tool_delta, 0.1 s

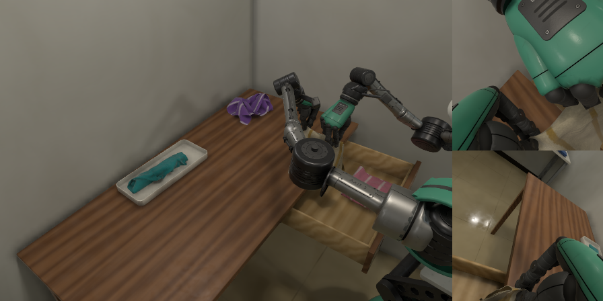R 326 707 912, 1 100 0, -79 1 -61, 0, tips 13 35 125, 22 47 124, 8 50 125, -10 43 56, -22 42 51. L 253 704 1007, 0 100 1, -79 0 -62, 0, tips 13 -37 125, 22 -49 125, 5 -50 126, -10 -43 56, -22 -42 51. Base. Camera 1708, -2 62 78, 100 4 0

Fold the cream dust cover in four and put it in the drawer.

R500500500t506533485i497487494m497486492r499500501l501499501 L500500500t505469486i497515494m499515491r500500500l501500500 B500500500
